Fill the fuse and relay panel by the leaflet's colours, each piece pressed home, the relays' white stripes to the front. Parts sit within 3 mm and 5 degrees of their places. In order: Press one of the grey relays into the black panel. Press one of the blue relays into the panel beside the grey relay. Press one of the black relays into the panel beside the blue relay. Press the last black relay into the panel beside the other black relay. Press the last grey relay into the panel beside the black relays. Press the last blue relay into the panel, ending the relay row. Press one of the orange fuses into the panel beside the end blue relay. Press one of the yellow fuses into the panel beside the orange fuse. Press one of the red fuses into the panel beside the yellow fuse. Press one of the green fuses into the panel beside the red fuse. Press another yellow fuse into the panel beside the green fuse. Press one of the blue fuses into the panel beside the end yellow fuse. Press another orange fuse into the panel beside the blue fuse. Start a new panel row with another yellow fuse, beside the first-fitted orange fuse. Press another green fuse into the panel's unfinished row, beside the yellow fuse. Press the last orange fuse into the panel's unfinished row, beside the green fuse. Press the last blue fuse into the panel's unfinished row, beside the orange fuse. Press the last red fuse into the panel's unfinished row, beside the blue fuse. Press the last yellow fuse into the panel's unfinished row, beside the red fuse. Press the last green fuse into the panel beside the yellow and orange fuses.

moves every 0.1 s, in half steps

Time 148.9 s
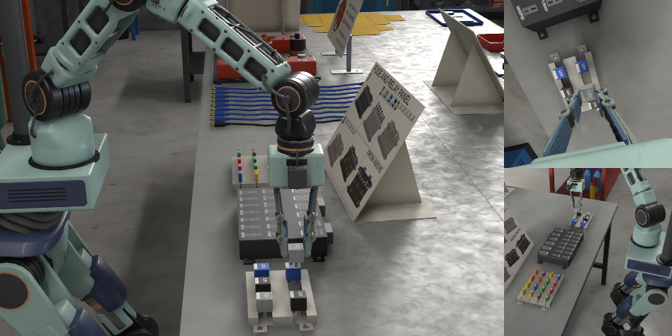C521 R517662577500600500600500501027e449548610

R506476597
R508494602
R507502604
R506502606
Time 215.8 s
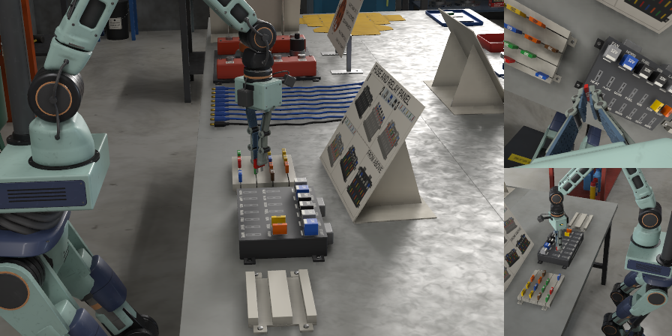C521 R504659681500600500566500425008e442531659

R526502416498538499500
R524502415498538499500
R524502415498540499500
R524504415500540500500
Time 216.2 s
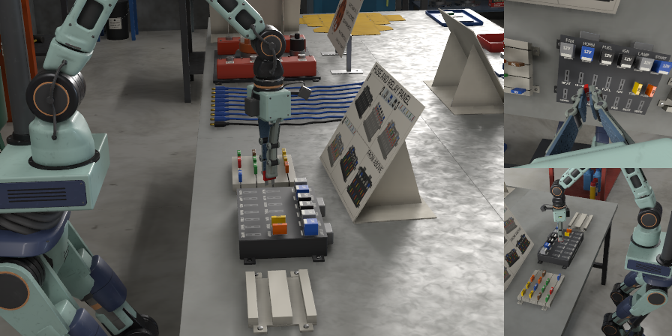C521 R509660662500600500541500409008e443532654

R523504417500538500500
R520512418498538499500
R516522422498538499500
R506532444498534499500
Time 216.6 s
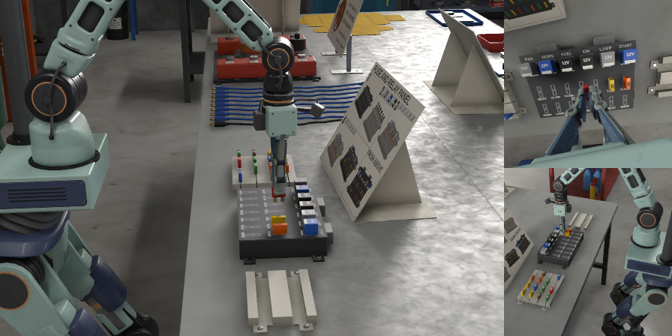C521 R513664645500600500513500401008e447534649

R498534467498528499500
R495522484498518499500
hold
hold
